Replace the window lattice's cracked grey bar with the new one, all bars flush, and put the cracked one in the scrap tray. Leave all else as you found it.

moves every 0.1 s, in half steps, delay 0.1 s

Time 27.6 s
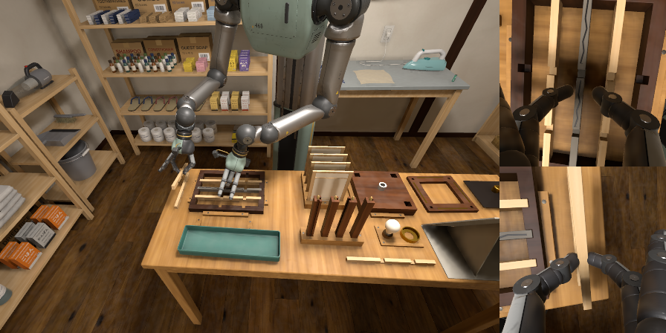C543 R415680437479591464402481511005t500488644i523584643m500511646r477581644e453625541 L468684422462592493505510599021t500520645i523401632m500481647r477401632e568628468

hold
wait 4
L503500500
hold
hold
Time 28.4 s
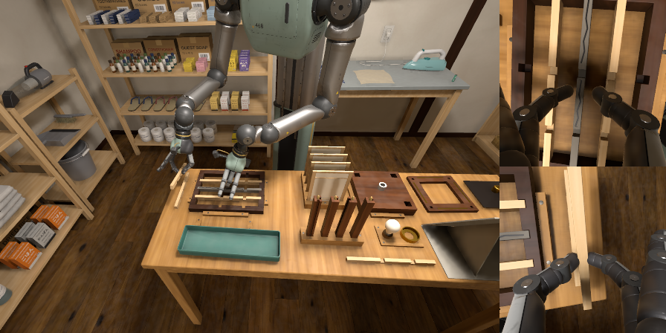C543 R415680437479591464402482511005t500488644i523584643m500511646r477581644e454625542 L468685422462592493505510599021t500520645i523401632m500481647r477401632e568628468

hold
L502512497500498500500
L505524494500496500500
L506526492
L506524495499498502500
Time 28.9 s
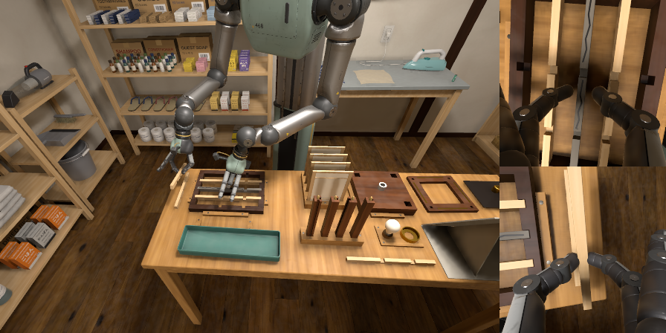C543 R415680437479591464402482511005t500488644i523584643m500511646r477581644e454625542 L468688421462592492503509600021t500520645i523401632m500481647r477401632e569628466

L504520498
L502518501
L502516501
L502516501
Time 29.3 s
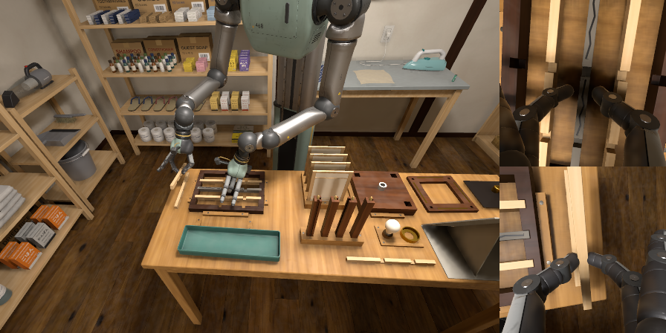C543 R415680437479591464402482511005t500488644i523584643m500511646r477581644e454625542 L468693421462592492502510599021t500520645i523401632m500481647r477401632e570628465

hold
L502502501
hold
Lt500497501i500497497m500504500r500497497
Lt500496501m500505500
